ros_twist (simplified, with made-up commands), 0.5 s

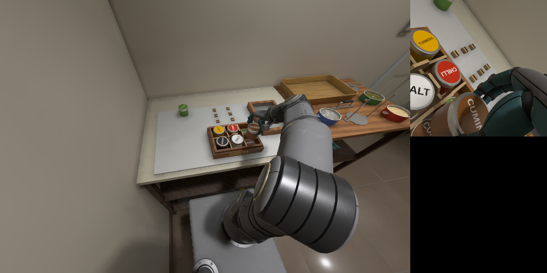R 377 -141 142, 0 0 -100, 98 17 0, 50, tips 13 8 105, 20 70 105, 5 71 105. Base. Camera 14 145 587, 62 -11 -78, -18 -98 0

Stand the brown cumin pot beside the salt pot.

twist: {linear: {x: -0.001, y: -0.001, z: -0.020}, angular: {x: 0.01, y: 0.00, z: 0.00}}
gripper: {position: 0.036}
thumb: {thumb_x: 0.000, thumb_y: 0.000, thumb_z: 0.000}
index: {index_x: 0.000, index_y: 0.000, index_z: 0.000}
middle: {middle_x: 0.000, middle_y: 0.000, middle_z: 0.000}
cmd_vel: {linear: {x: 0.000, y: 0.000}, angular: {z: 0.000}}
